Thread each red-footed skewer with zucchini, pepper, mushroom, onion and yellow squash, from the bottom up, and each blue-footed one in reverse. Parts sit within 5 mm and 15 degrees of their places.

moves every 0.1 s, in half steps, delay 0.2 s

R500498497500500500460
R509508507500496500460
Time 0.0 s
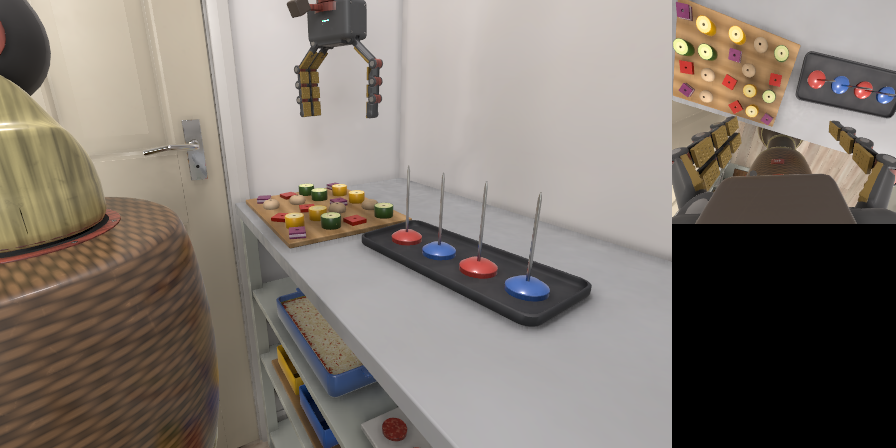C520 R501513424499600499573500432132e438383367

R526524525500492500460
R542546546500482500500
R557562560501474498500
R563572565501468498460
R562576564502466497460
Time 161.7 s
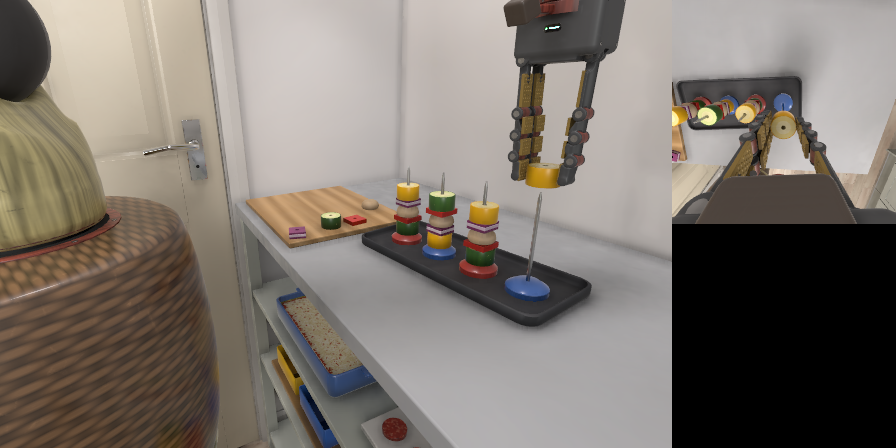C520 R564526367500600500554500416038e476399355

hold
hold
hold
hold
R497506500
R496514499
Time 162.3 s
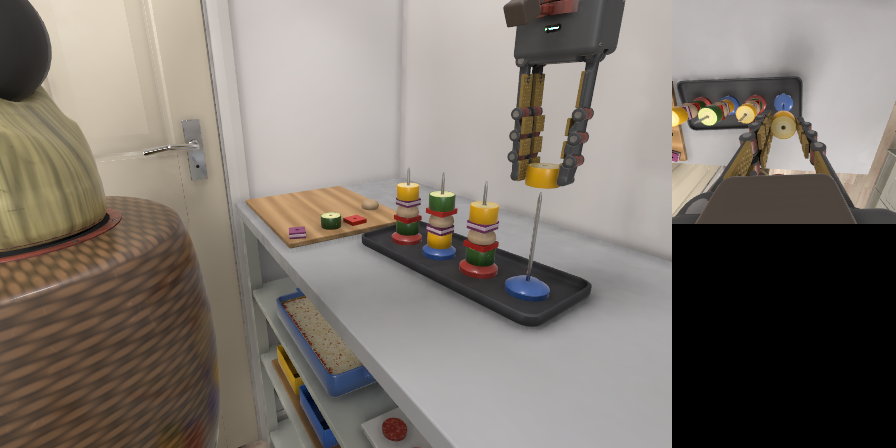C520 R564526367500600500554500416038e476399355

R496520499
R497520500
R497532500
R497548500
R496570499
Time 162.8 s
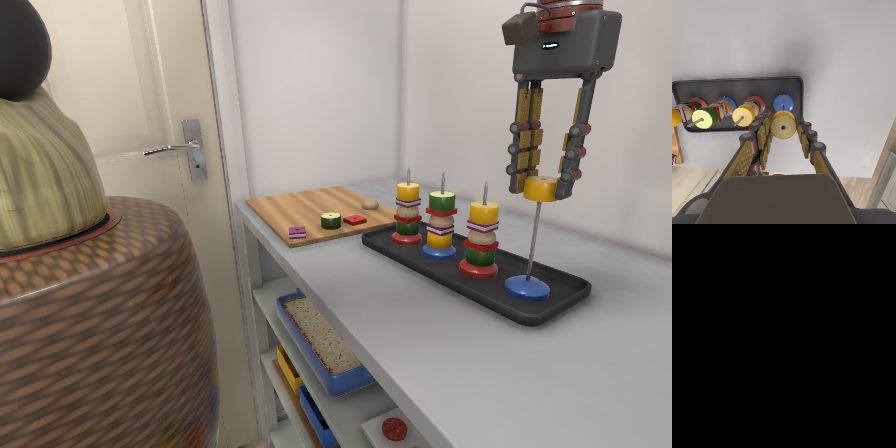C520 R564532367500600500554500416038e479401355

R497584500
R497592500
R497586500501502498513
R496570499
R497546500
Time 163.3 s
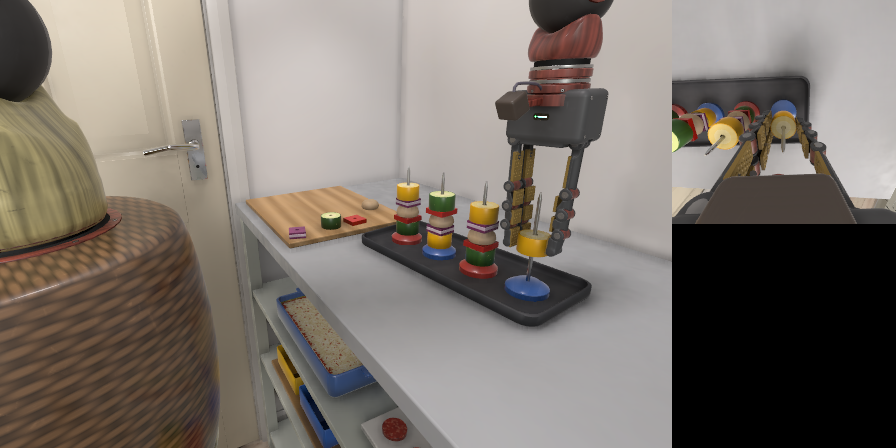C520 R564553367499600500554500416038e489411356

R497520500
R497504500
hold
hold
hold
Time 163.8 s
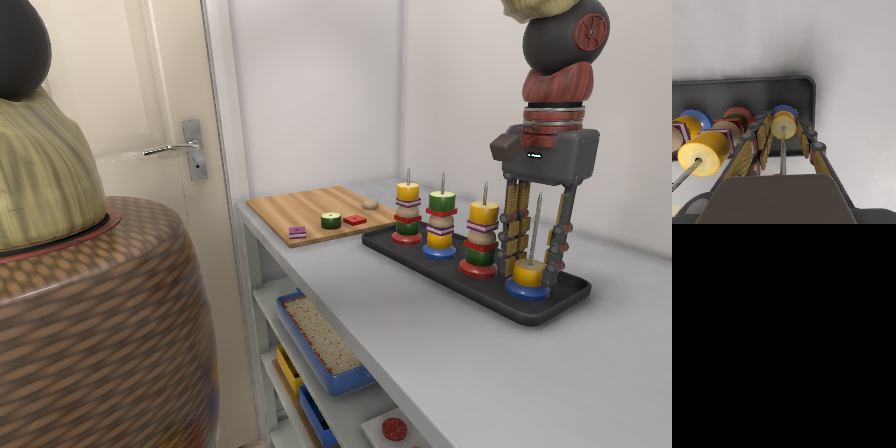C520 R564560367500600500553500415038e491414357

hold
hold
hold
hold
hold
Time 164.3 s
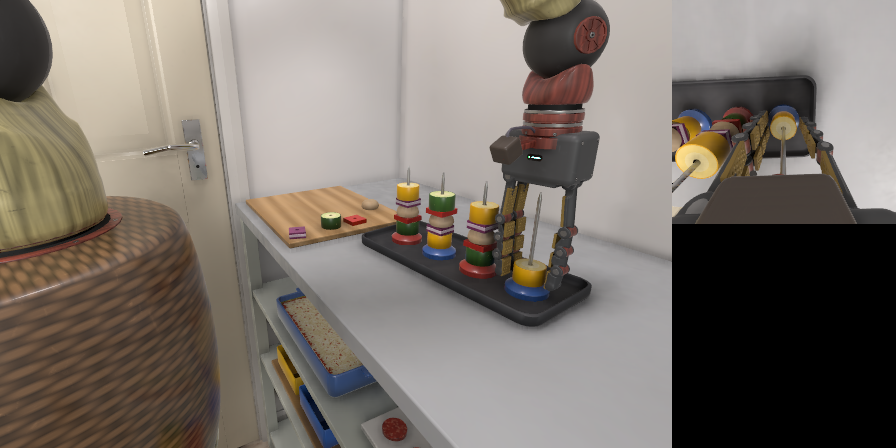C520 R564560367500600500553500416051e492414357

hold
hold
hold
R496494499
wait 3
R497470500
R497440500
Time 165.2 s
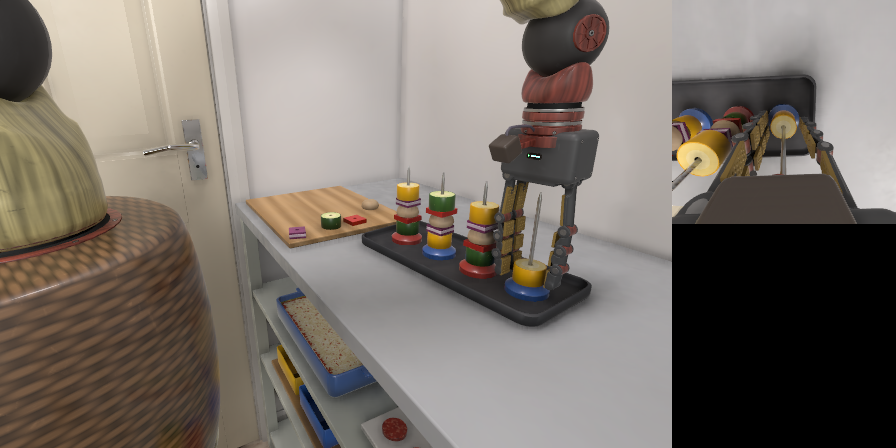C520 R563560367500600500553500416051e491414357

R497406500
R494392501
R496382502
R491384505500502500491
R467402520499506502500
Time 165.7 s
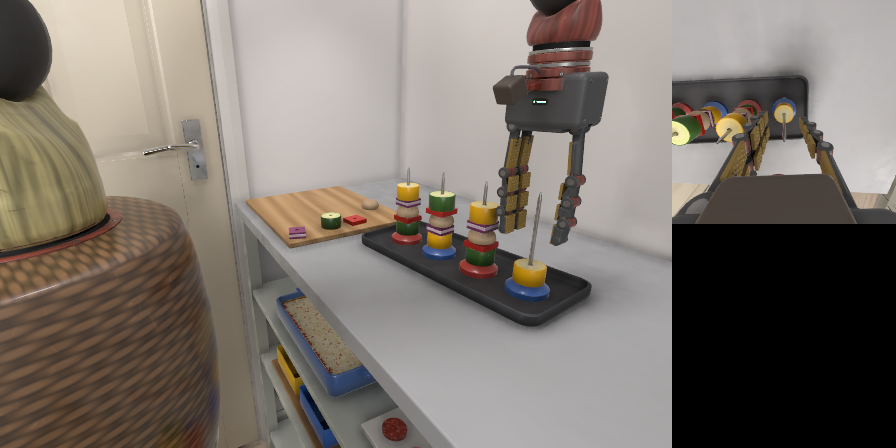C520 R563541367500600500554500416051e484406356

R439422538499510502500
R414454554499512502500
R405474562502514501500
R401492564502514501500
R402498563502514501500
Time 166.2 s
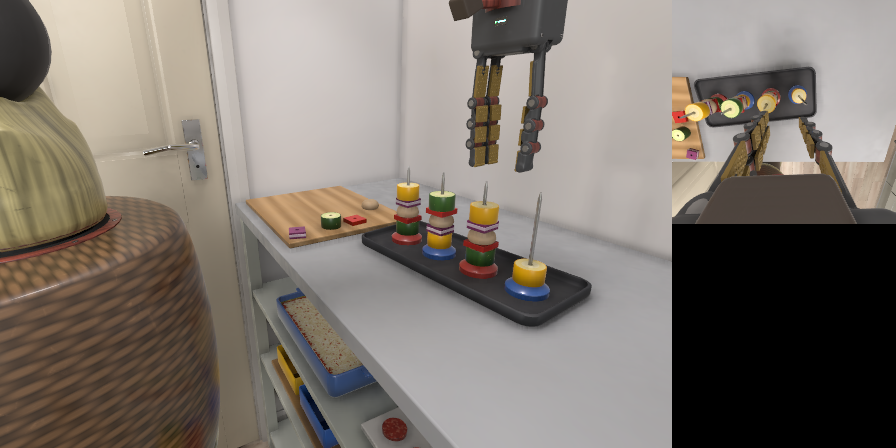C520 R548522377501600500546499411042e464392358

R402506563502514501500
R402512563502514501500
R405522562502514501500
R406532561502514501500
R407542559502514504500
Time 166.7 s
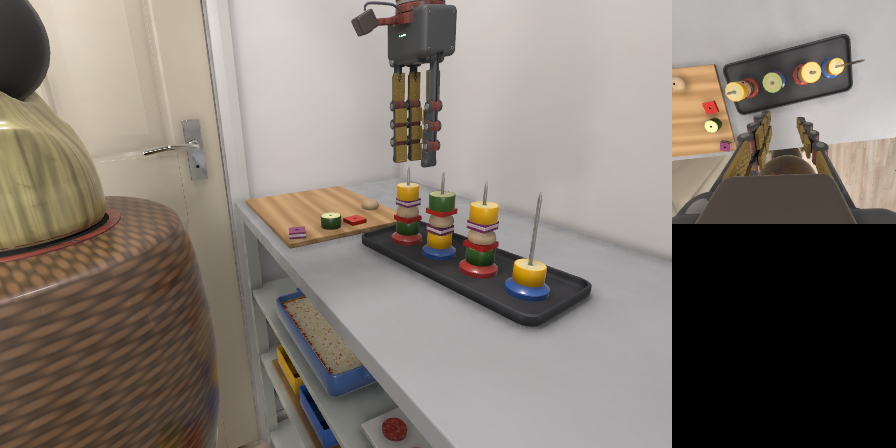C520 R524524393501600499535499406042e450388361

R410546559503514502500
R411548557502514501500
R410548556502514501500
R411548557502514501500
R413550556503514502500
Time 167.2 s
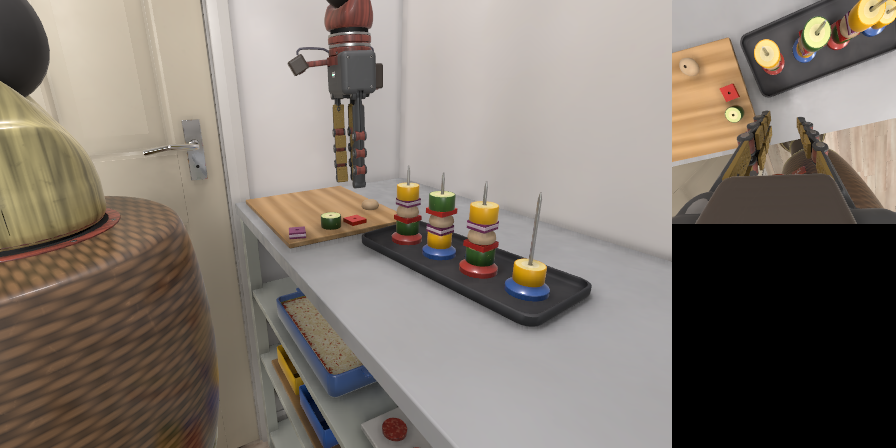C520 R504535407501600499524499403042e445388366

R417554554503514502500
R422558550503512502500
R438556540502508501500
R456548526
R480528512
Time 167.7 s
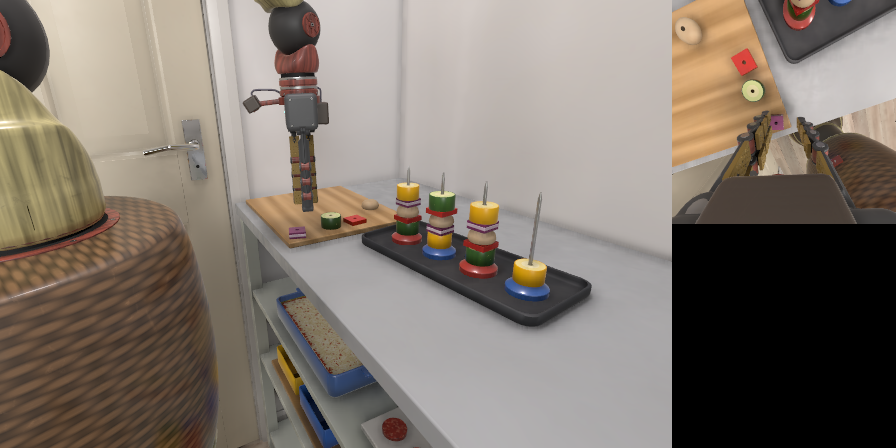C520 R483549421500600499513499401042e443392376

hold
hold
hold
hold
R498498499
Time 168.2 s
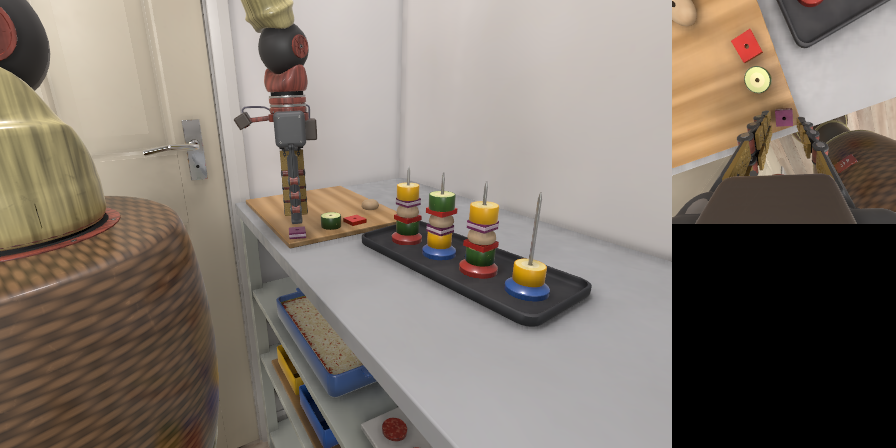C520 R479554423500600500512500401042e444395382

hold
R501498496
R501498496
hold
R500498497
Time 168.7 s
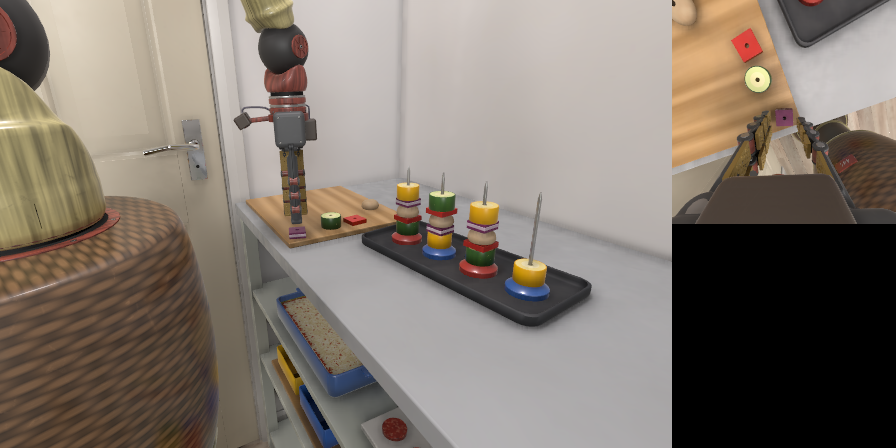C520 R479554423500600500512500401042e445395382

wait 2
R500514497
R498530496501498498486
R498538496
R500534497
R501520498
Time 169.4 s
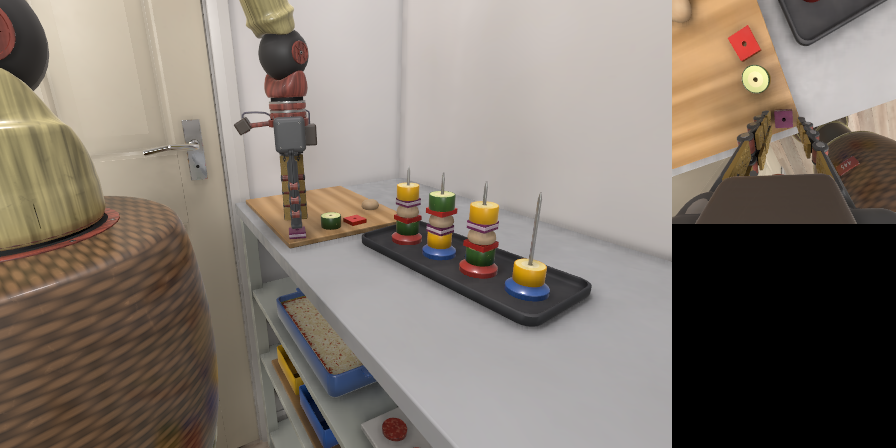C520 R479559423500600500513500401042e447398385

hold
hold
hold
hold
hold
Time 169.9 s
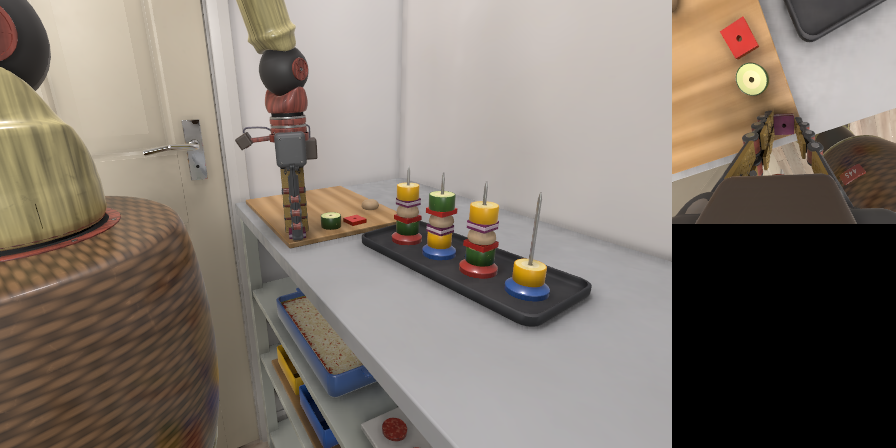C520 R479563423501600500513500401031e448400386

R500498497500500500496
hold
hold
hold
hold
R501496496
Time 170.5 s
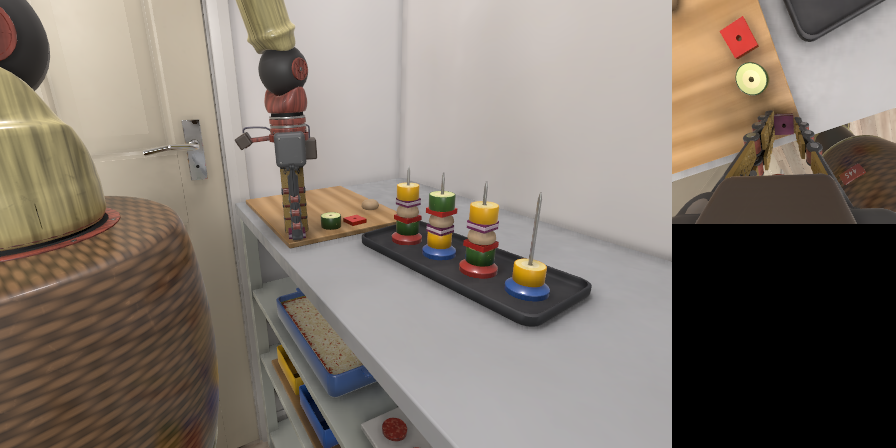C520 R479563423501600500513500401030e448400386

Re516498512
hold
R501498498
hold
hold
R500470497
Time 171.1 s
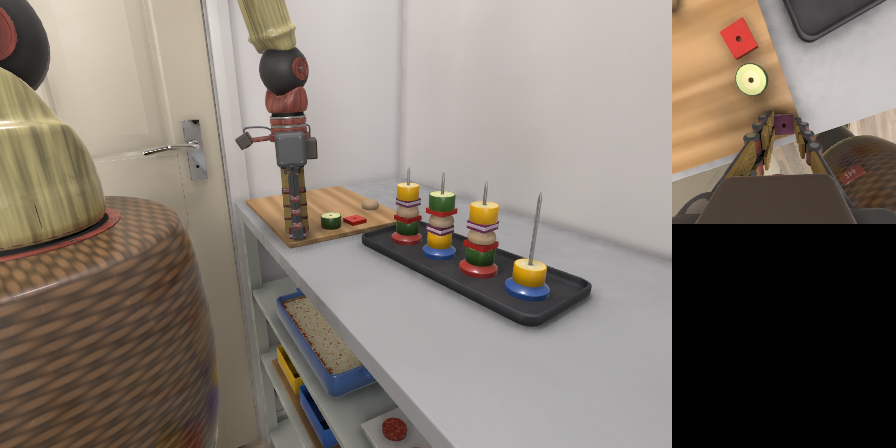C520 R479563423501600500513500401030e449399387

R505442494
R524418483502498501500
R543412468499496502500
R563418456499492502500
R577428448497488500500
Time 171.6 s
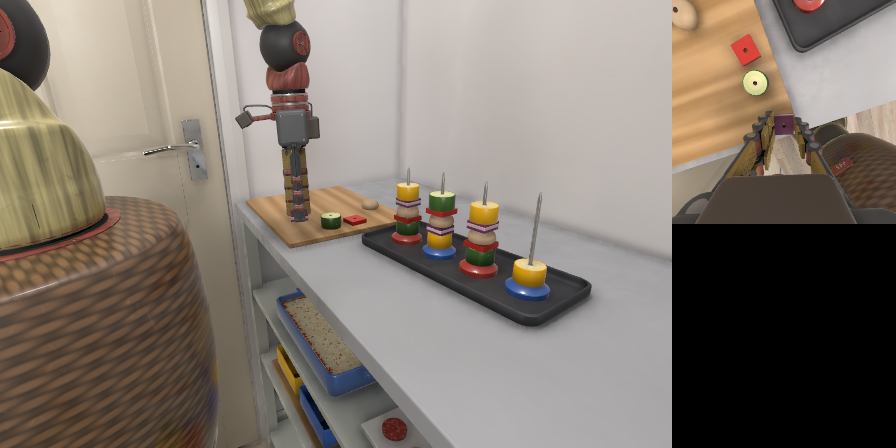C520 R483549420500600501514501401030e444392377

R583438443498484499500
R587444441498484499500
R588448440498484499500
R588448440498486499500
R588452440497486498500
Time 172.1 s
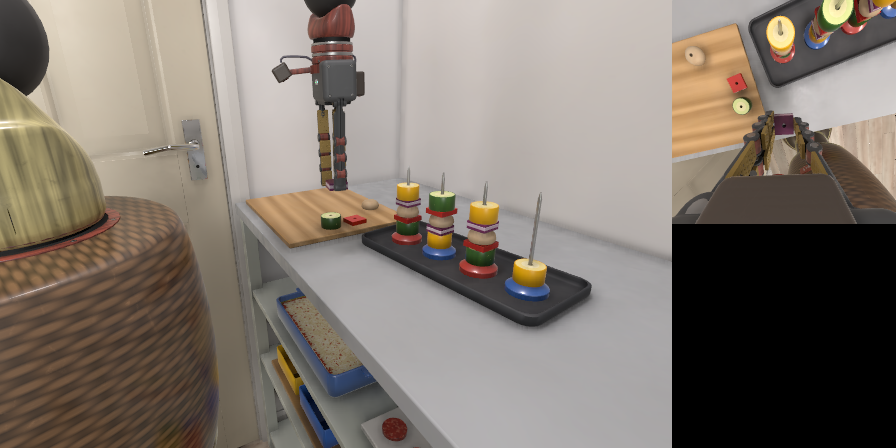C520 R504534407499600501526501404030e445387366

R590458438497486498500
R594468436498484499500
R595476435498484499500
R596486433498484499500
R595494435497486498500
